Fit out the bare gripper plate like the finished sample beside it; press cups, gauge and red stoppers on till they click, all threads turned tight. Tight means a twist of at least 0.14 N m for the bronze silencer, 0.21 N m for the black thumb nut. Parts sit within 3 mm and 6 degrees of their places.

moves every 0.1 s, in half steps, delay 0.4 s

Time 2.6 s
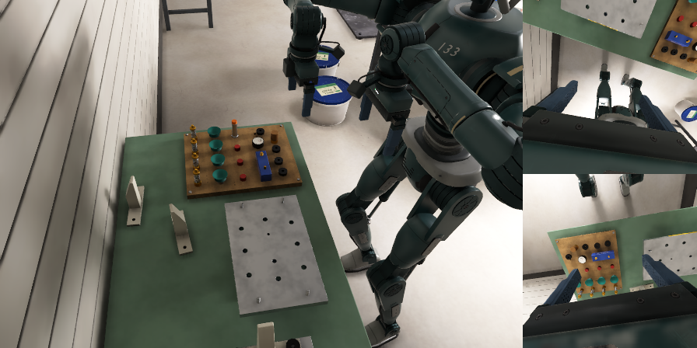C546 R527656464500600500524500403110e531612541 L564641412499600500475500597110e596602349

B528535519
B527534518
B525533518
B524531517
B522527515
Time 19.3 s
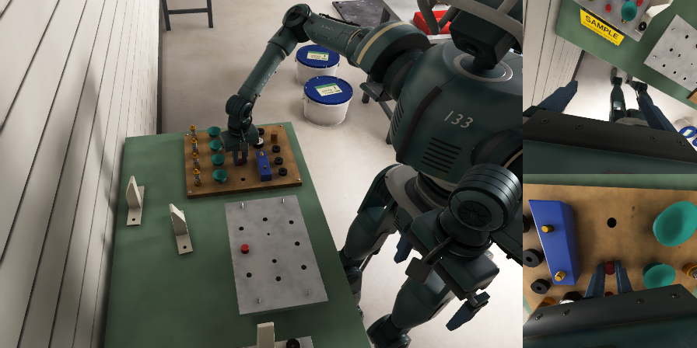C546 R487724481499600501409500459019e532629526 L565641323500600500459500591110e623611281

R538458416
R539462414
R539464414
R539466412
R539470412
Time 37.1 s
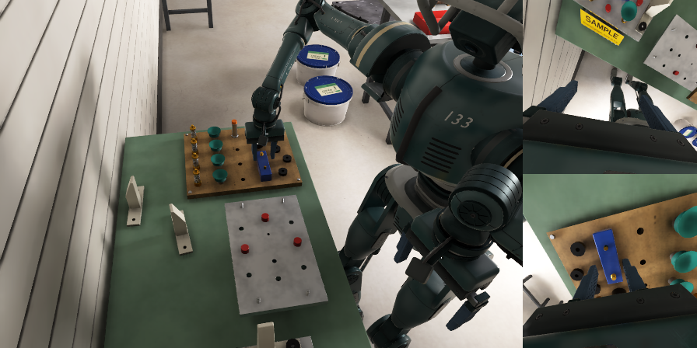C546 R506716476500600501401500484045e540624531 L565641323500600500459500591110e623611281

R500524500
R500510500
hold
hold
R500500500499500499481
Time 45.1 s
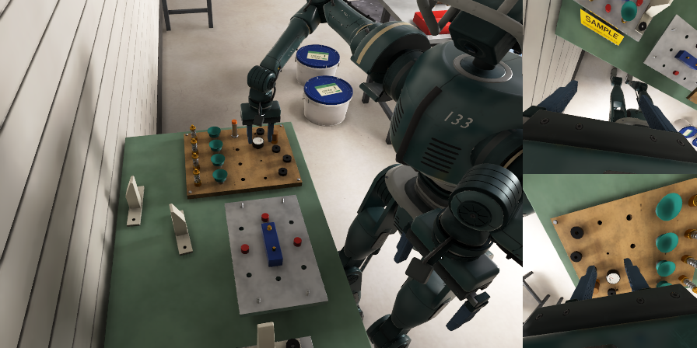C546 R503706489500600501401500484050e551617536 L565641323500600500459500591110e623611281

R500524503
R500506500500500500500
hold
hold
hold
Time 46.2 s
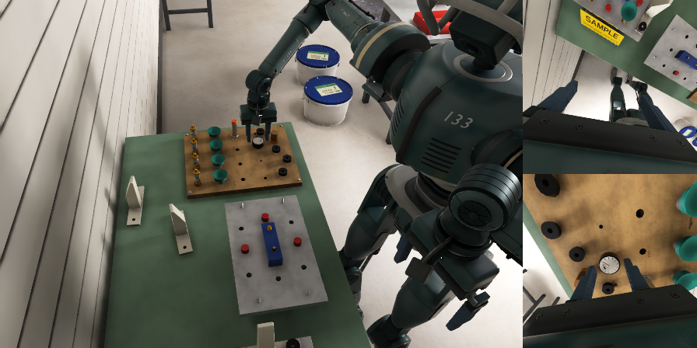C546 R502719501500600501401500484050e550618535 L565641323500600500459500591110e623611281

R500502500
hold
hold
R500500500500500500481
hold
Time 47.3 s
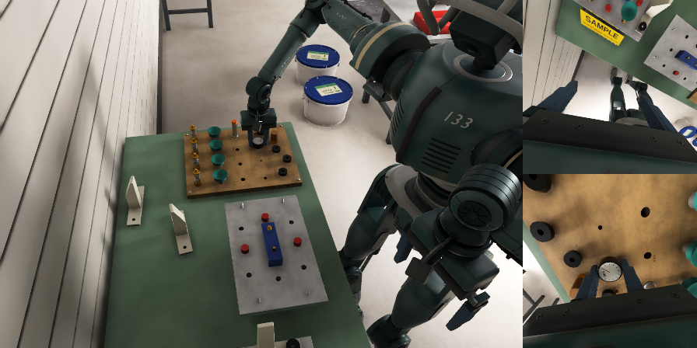C546 R502724502500600501401500484039e547620534 L565641323500600500459500591110e623611281

R500474500
R501446493
R504438466
R505446435
R507458415
R508468405
R509476403
R510478402
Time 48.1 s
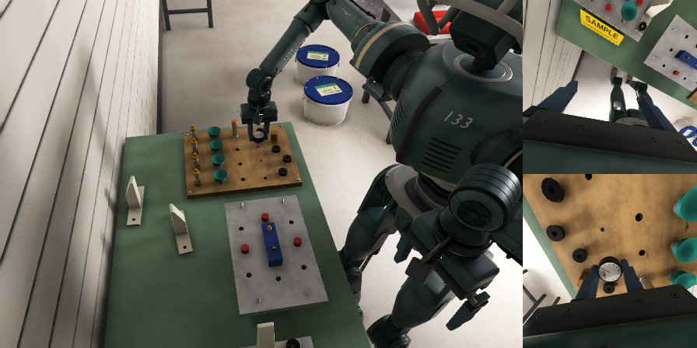C546 R502715498500600501401500484039e551617536 L565641323499600500459500591110e623611281

R509480400
R507480399e430530456
R509480400
R508478402
R512480400
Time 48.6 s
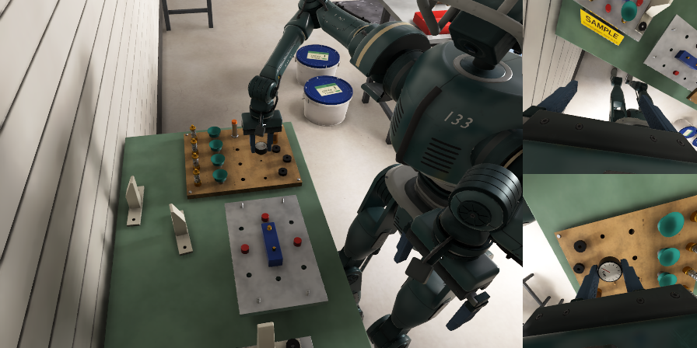C546 R504706472500600501401500484039e541623531 L565641323500600500459500591110e623611281

R509480400
R508478402
R508478402
R510480399e447510404
R509480400
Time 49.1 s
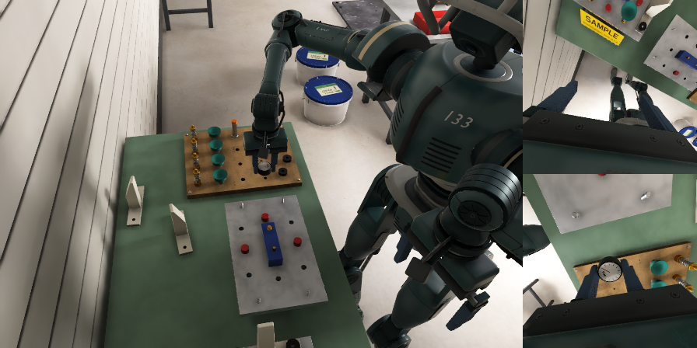C546 R507700442500600501401500484039e517633512 L565641323500600500459500591110e623611281

R509478400
R509478400
R510480402
R509482403
R507488409
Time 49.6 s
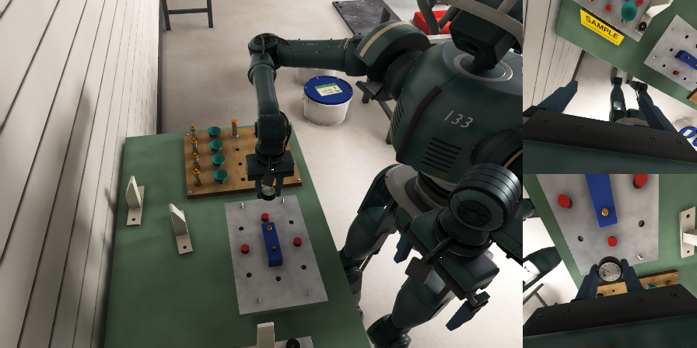C546 R508694414500600501401500484039e503636485 L565641323500600500459500591110e623611281

R507496420
R504510450
R500524482
R500520497499500501500
hold
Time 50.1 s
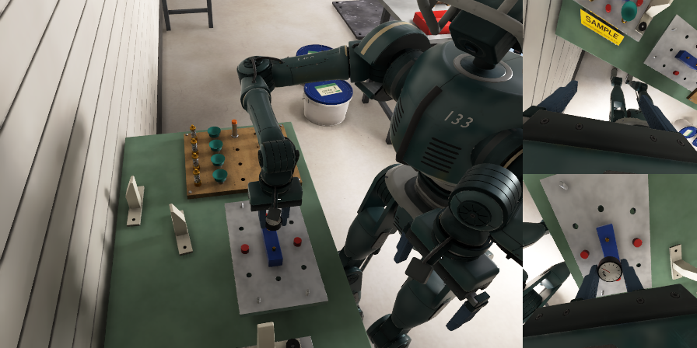C546 R511690387500600501401501484039e500637459 L565641323500600500459500591110e623611281

hold
R500500500
hold
hold
hold
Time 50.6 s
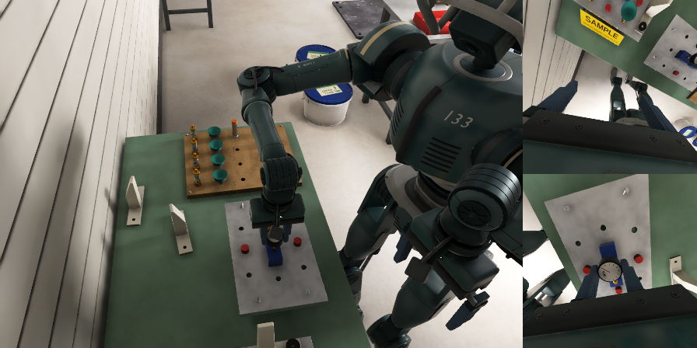C546 R511693383499600500401500484039e501638456 L565641323500600500459500591110e623611281

R500512500501500499500
R500522500
R500524500
R499520501
R500518500
R500516500
hold
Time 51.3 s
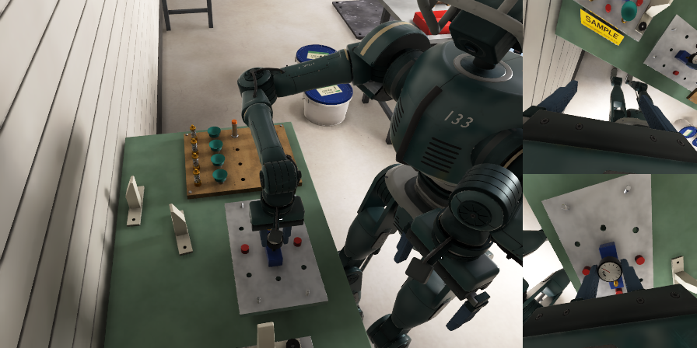C546 R511696383500600501401500484039e501640456 L565641323500600500459500591110e623611281

R500504500
hold
hold
R500514500
R500522500
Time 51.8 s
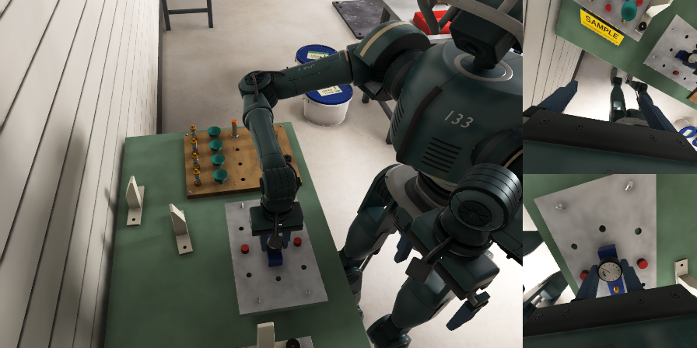C546 R511700383500600501401500484039e501641456 L565641323499600500459500591110e623611281

R499524501
R499520501
R499512501
R499506501
R499504501
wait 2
R500504500501500499511
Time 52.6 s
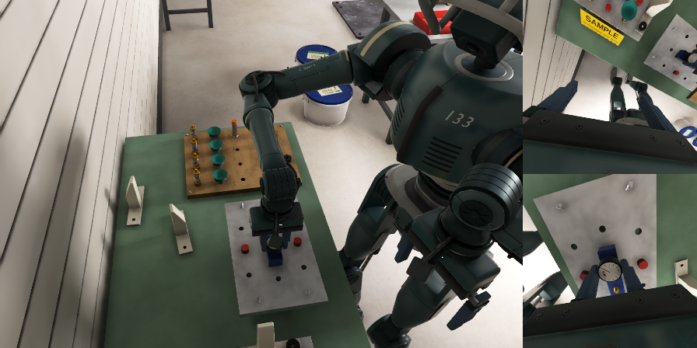C546 R511700383500600501401500484039e501642456 L565641323500600500459500591110e623611281

hold
hold
hold
hold
hold
R499472501
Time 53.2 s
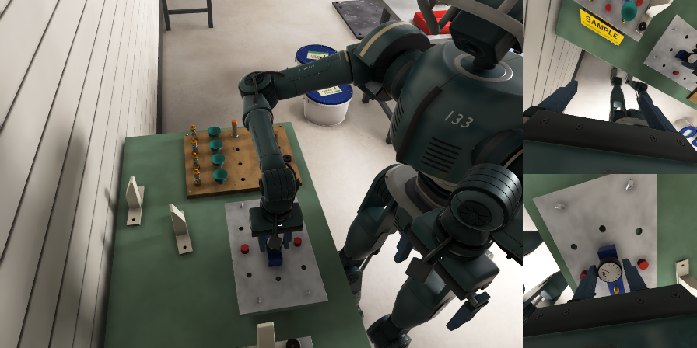C546 R511700383501600501401501484050e502642456 L565641323500600500459500591110e623611281

R500442503
R501424517501496501500
R500422535501490501485
R501444565500486500500
R502476591500482500500
R504502600501482499500
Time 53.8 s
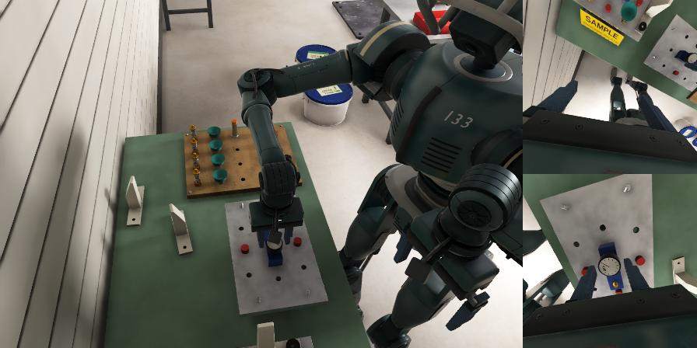C546 R511692383500600501401501484050e500637457 L565641323500600500459500591110e623611281

R504518603501482499500
R502526602501482499500
R501526600500482500500
R504528600500482500500
R504528600501482499500
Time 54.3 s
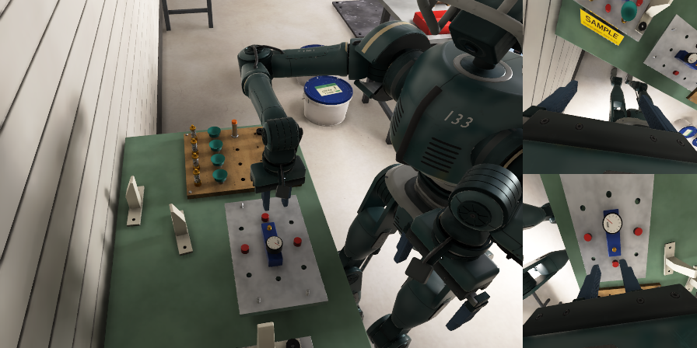C546 R512682402500600501404500471035e500633475 L565641323500600500459500591110e623611281

R502526602501482499500
R502526602500484500500
R504526600500484500500
R502526599501482499500
R501526600501482499500
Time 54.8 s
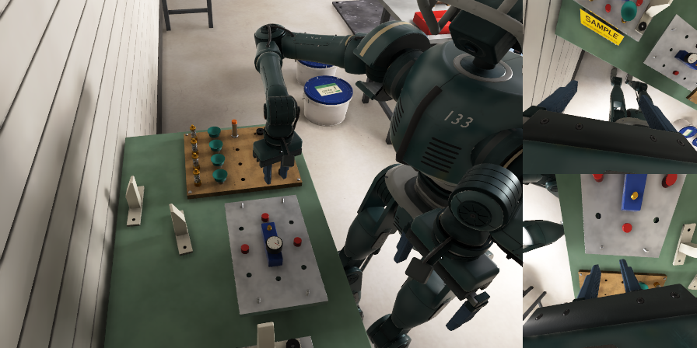C546 R513690433500600501412500453035e516632510 L565641323500600500459500591110e623611281

R502526602500482500500
R504526600500482500500
R504526600500482500500
R501526600500482500500e578466527
R501526600500482500500e573472520
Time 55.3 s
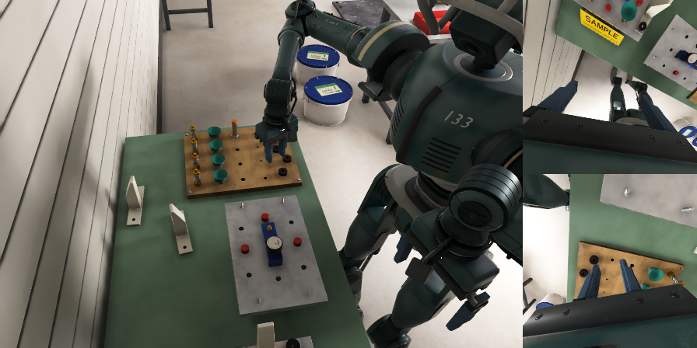C546 R514697461500600501421501439035e540623531 L565641323500600500459500591110e623611281

R501528600500482500500
R502528599503482500500
R503530589500484500500
R501532576500486500500
R500534548
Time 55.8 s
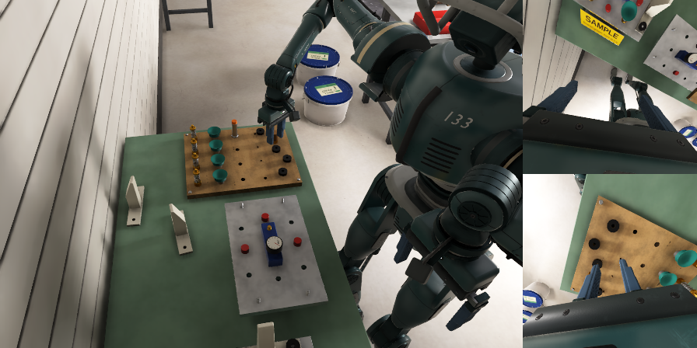C546 R515704487500600500431500427035e558615537 L565641323500600500459500591110e623611281

R500532518
R500520503
hold
hold
hold
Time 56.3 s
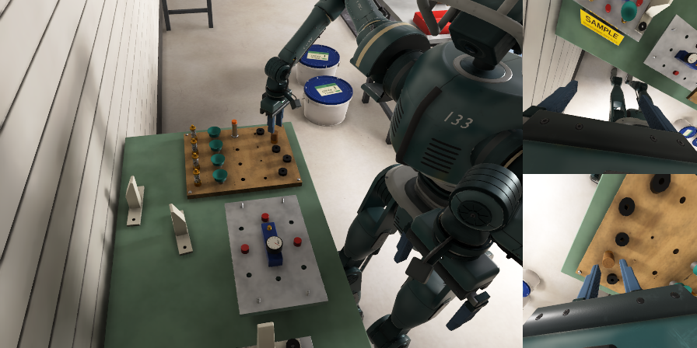C546 R516714509500600501441500419035e564610538 L565641323499600500459500591110e623611281

hold
R499514501500498500500
R499528501
R500534500
R500532500
R501520501
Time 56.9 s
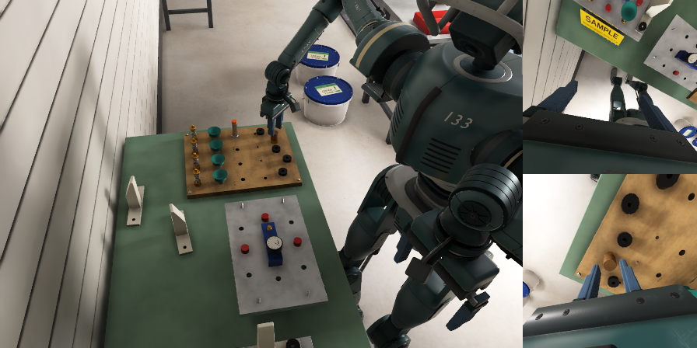C546 R516715509500600501441501419035e563610538 L565641323500600500459500591110e623611281

R500506500
hold
R500500500
R500500500500500500481
hold
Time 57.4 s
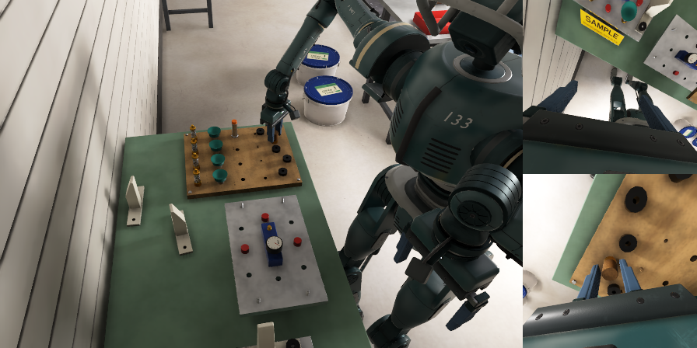C546 R516723509500600501442501418035e558613537 L565641323500600500459500591110e623611281

hold
hold
hold
hold
R501472496500496500500e524494506
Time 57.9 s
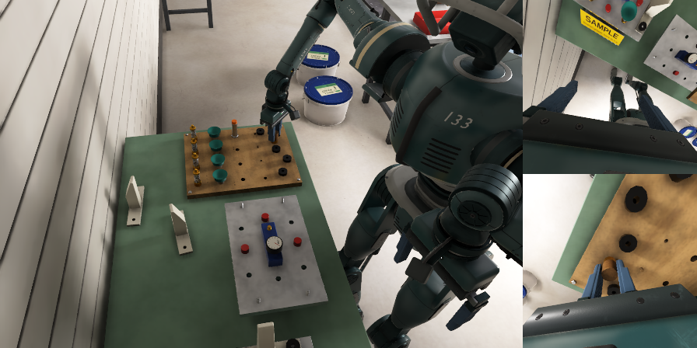C546 R516723509500600501442501418025e558613537 L565641323500600500459500591110e623611281

R499444489500490500500
R498432469500480500500
R497432446500470500500
R496444429500464500500
R496458418500464500500
R495470412500464500500
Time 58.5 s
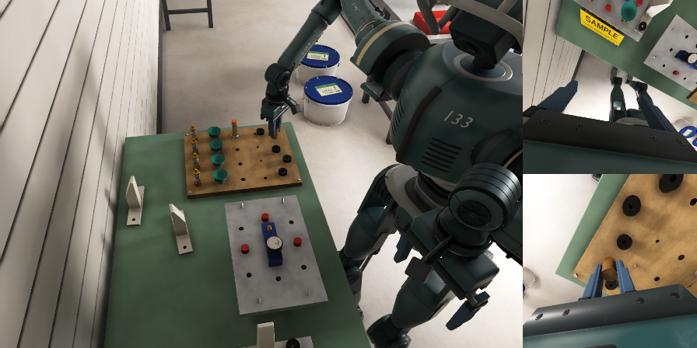C546 R516715507500600501447501415024e562612538 L565641323500600500459500591110e623611281

R495476407499464499500
R495480407499464499500
R495482407500464500500
R494482408500466500500
R494480408500464500500
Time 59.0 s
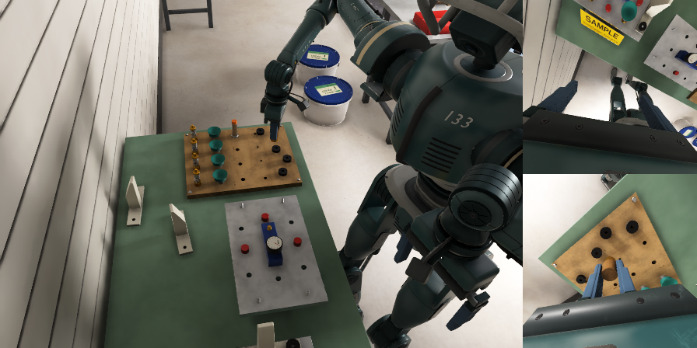C546 R514702486499600501479501402024e559613538 L565641323500600500459500591110e623611281

R495480410500464500500
R495482407499464499500e418534439
R495482407499466499500
R495480407500464500500
R495480410500464500500
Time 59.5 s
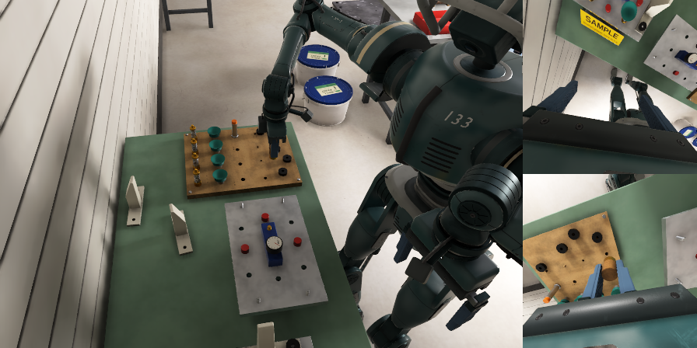C546 R512697460500600501513501401024e538624530 L565641323500600500459500591110e623611281

R495480407500464500500
R497482408500466500500
R495482407500464500500
R495480407500464500500
R495482410500464500500
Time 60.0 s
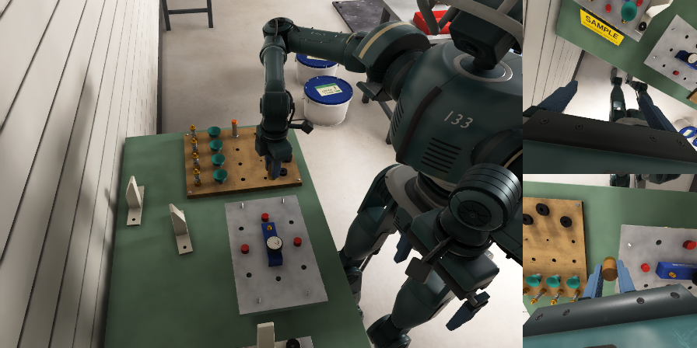C546 R511691431500600501549501413024e513633505 L565641323500600500459500591110e623611281

R494488411499466501500
R496496418500470500500
R497510446500480500500
R499522477
R500518497
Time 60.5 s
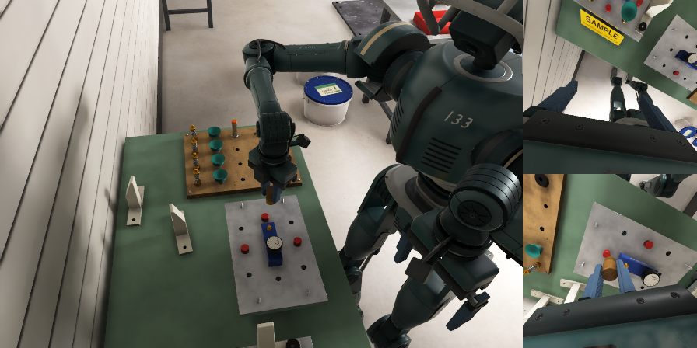C546 R509686405500600501576501435024e502635479 L565641323500600500459500591110e623611281

R500506500
hold
R500500500
hold
hold
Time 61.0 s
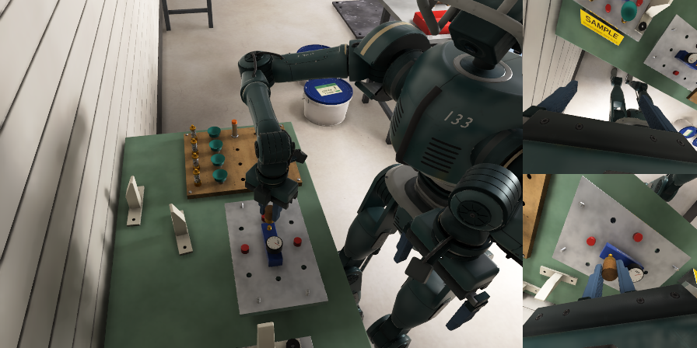C546 R508690398500600501581501442024e501636471 L565641323500600500459500591110e623611281

hold
R500510500499500499500
R500520497
R500524497
R501522499499500501500
R500518500
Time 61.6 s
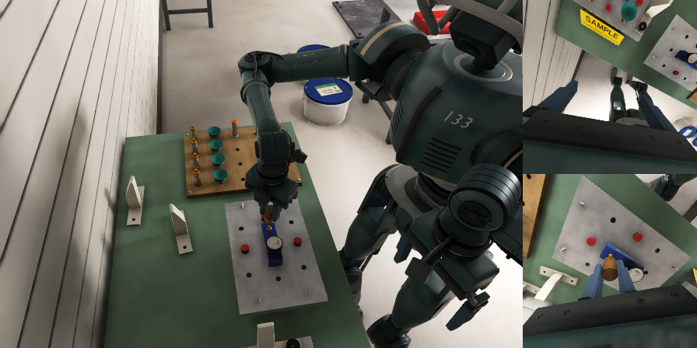C546 R508690398501600501581500441024e501637472 L565641323500600500459500591110e623611281

R500516500
R500516500
R500514500
hold
hold
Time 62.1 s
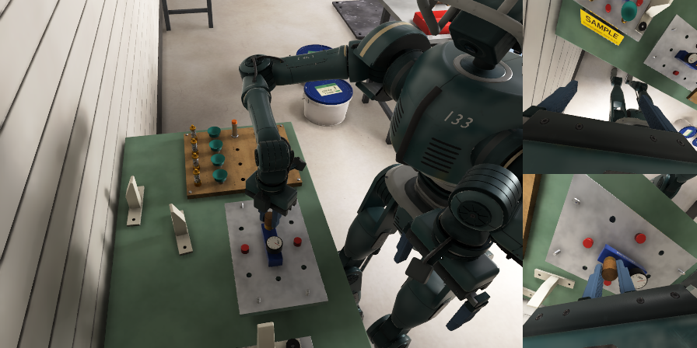C546 R508696398500600500581500441024e501640472 L565641323500600500459500591110e623611281

hold
R500504500500544500500
R500504500500588500500
R500504500500600500500e503508500
R500504500500604500500
R500504500500606500500
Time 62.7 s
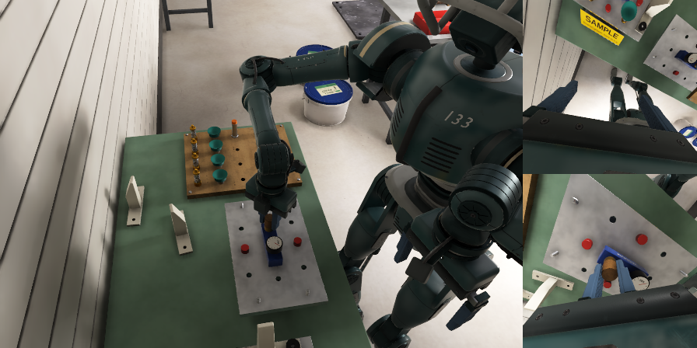C546 R508698398500600500578500438024e502641472 L565641323499600500459500591110e623611281

R500504500500604500500
R500504500500604500500
R500504497500604500500
R500504497500604500500
R500504497500604500500
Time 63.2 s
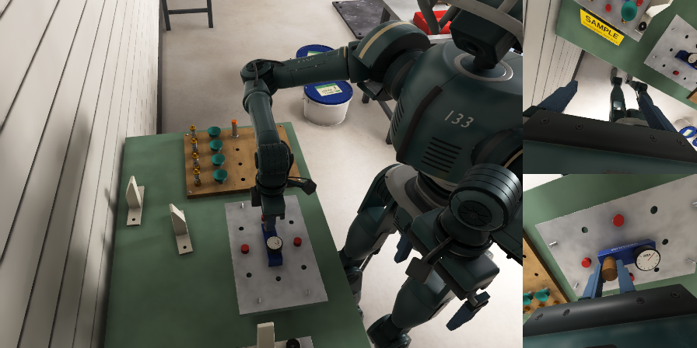C546 R508698398500600500493500400024e503644472 L565641323500600500459500591110e623611281

R500504497500604500500
R500504497500604500500
R500504497500604500500
R500502497500604500500
R500502497500604500500
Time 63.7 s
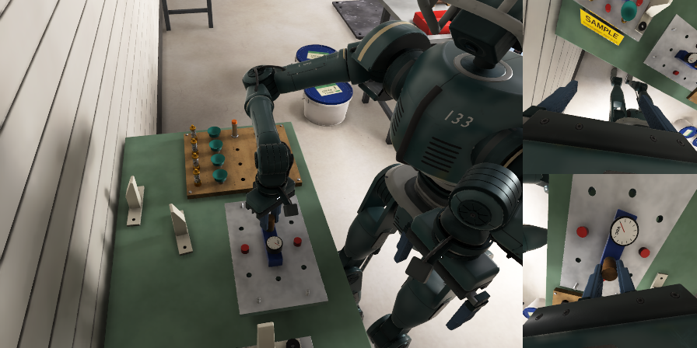C546 R508698398500600501413501450024e504648472 L565641323500600500459500591110e623611281

R500502497500604500500
R500502497500606500500
R500502497500604500500e504510498
R499502499500604500500e501502499
R499502499500604500500
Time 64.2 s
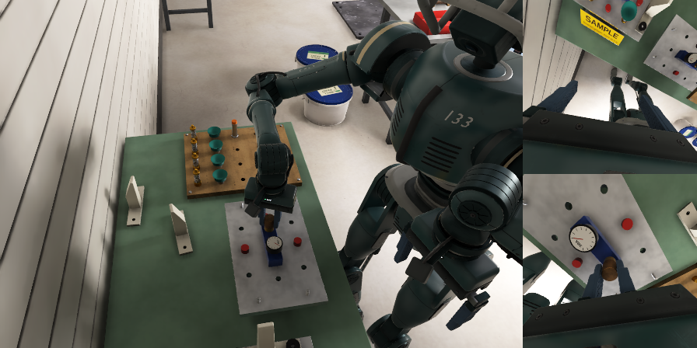C546 R509698398501600501411500545024e506653472 L565641323500600500459500591110e623611281

R499502499500606500500e499498499
R499502499500604500500
R499502499500604500500e501504499
R499502499500604500500e499496499
R499502499500604500500
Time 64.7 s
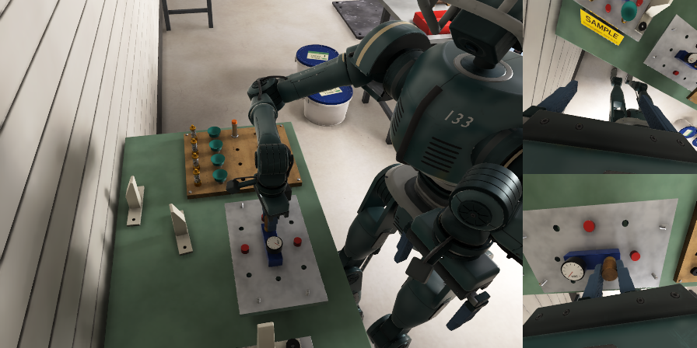C546 R509698398501600500478500598024e507656471 L565641323499600500459500591110e623611281

R499502499500598500500
R499502499500560500500
hold
R499502499500504500500
hold
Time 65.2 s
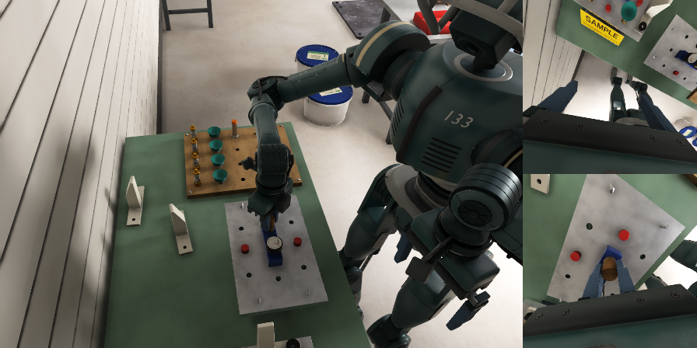C546 R509698398500600500569499572024e507656471 L565641323499600500459500591110e623611281

hold
R499502499500500500510
R499502499500500500509
hold
hold
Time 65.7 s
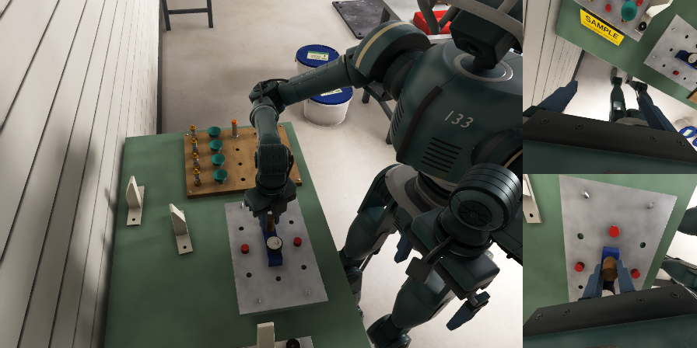C546 R509698398501600500586499551024e508657471 L565641323499600500459500591110e623611281

R501500501500492500500
R500500500500454500500
R500500500500414500500
R500500500500398500500
R500500500500394500500
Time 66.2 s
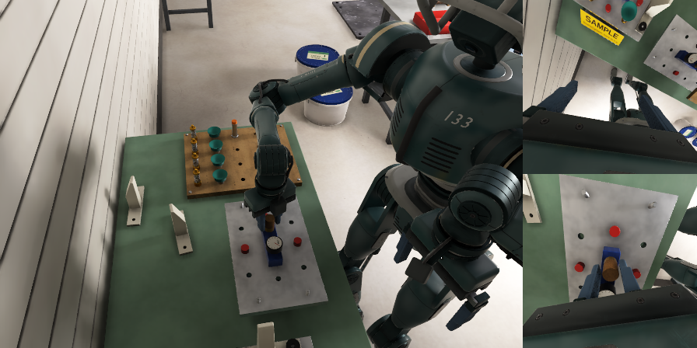C546 R508698398501600500586499551033e508657471 L565641323500600500459500591110e623611281

R499498501500394500500
R500500500500394500500
R500500500500394500500
R500500500499396499500
R500500500500394500500
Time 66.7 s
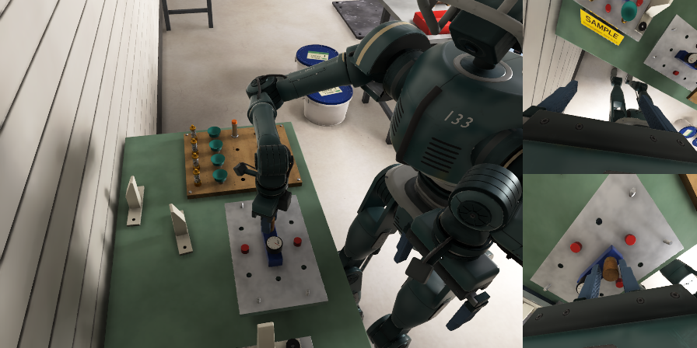C546 R509698398500600501529499596033e506653471 L565641323500600500459500591110e623611281

R500500500500394500500
R500500500500396500500
R499500501500394500500
R500500500500394500500
R500500500499394499500
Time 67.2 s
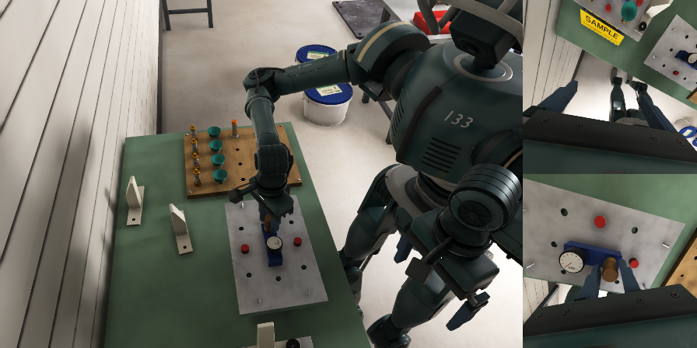C546 R508698398500600501427500568033e504647472 L565641323500600500459500591110e623611281

R500500500499394499500
R500500500500394500500
R503500500500396500500
R500500500500396500500
R500500500500394500500
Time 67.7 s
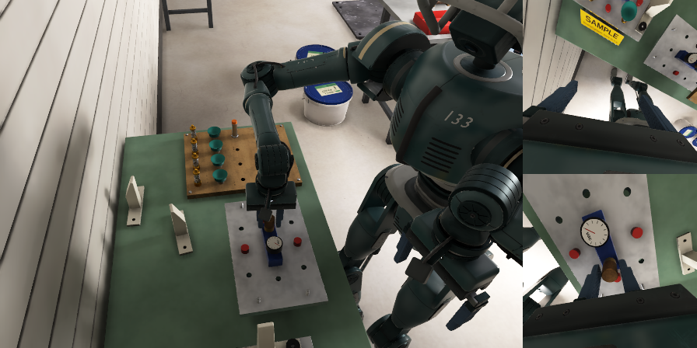C546 R508698398500600500401500483033e502643472 L565641323500600500459500591110e623611281

R500500500500396500500
R500500500500394500500
R500500500500394500500
R500500500500396500500
R500500500500402500500
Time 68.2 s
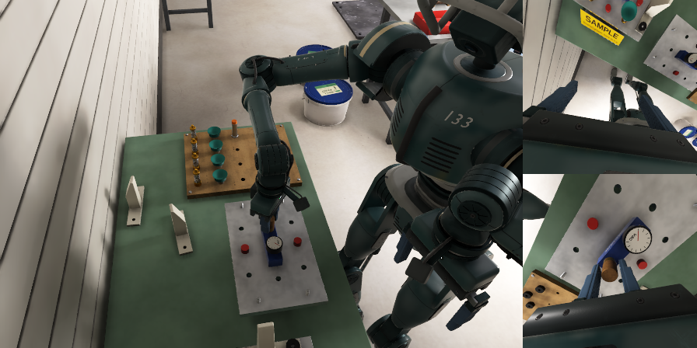C546 R508698398500600500472500404033e501639472 L565641323500600500459500591110e623611281

R500500500500440500500
R500498500500480500500
hold
hold
R500500500500500500483
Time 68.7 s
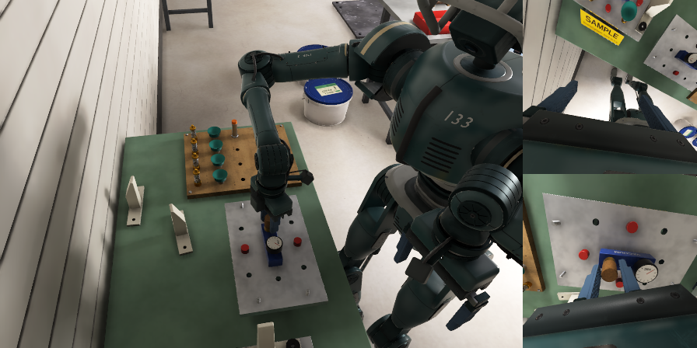C546 R508698398500600500561500421033e501636472 L565641323500600500459500591110e623611281

hold
hold
hold
R500500500500508500500
R500500500500546500500e500500500
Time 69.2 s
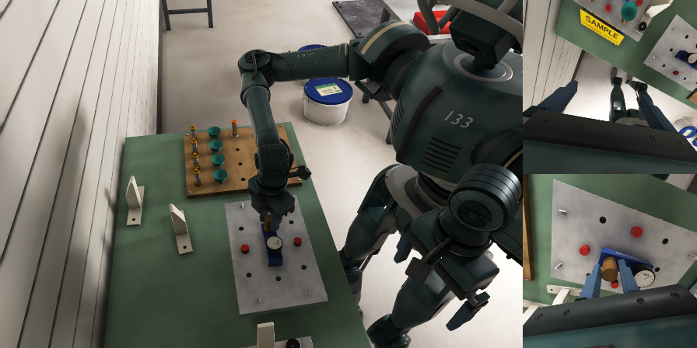C546 R508698398500600500564500423025e501636472 L565641323500600500459500591110e623611281

R500500500500586500500
R500500500500602500500
R500500500500604500500
R500500500500606500500
R500500500500608500500
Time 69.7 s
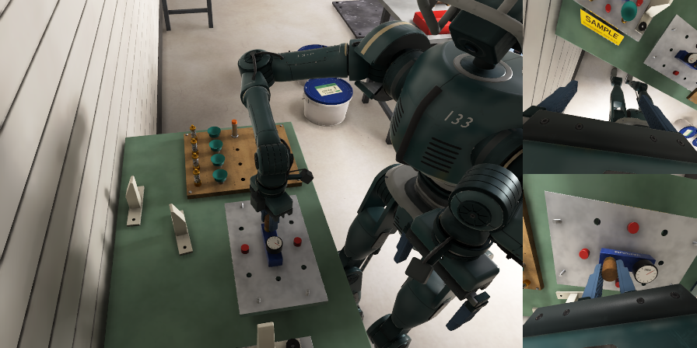C546 R508698398500600500543500410024e501636472 L565641323500600500459500591110e623611281

R500500500500608500500
R500498500500604500500
R500498500500606500500
R499500499500606500500e501506499
R500498497500604500500
